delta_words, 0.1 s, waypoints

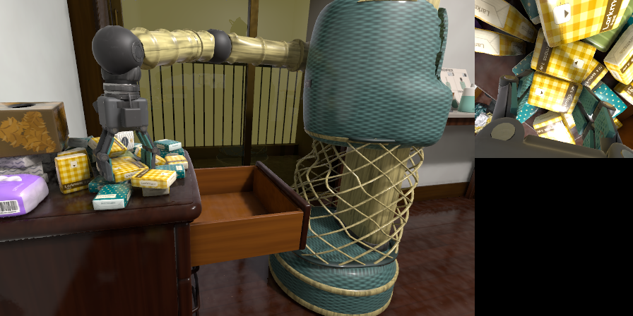R -229 178 487, -2 100 -1, 72 2 69, 75. Base. Camera 872, 1 29 96, 100 -3 0

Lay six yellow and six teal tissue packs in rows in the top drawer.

R right 0 tipaway 0 close 7 B500500500
